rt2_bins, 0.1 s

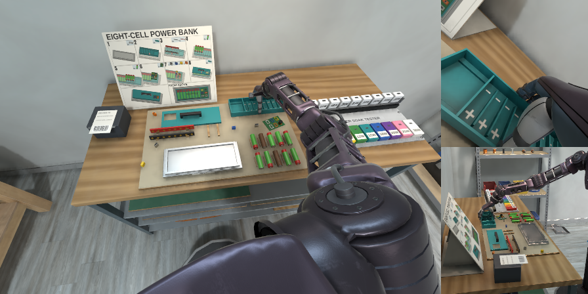R 578 -458 36, 0 0 -100, 94 -35 0, 81, tips 13 -11 103, 18 86 105, 3 85 105, -10 85 102, -23 79 90. Base. Camera 113 -35 613, 49 -25 -84, -46 -89 0

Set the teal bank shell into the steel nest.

0 128 128 129 128 128 128 39 128 128 128 128 128 128 128 128 128 128 128 128 128 128 128 128 128 128
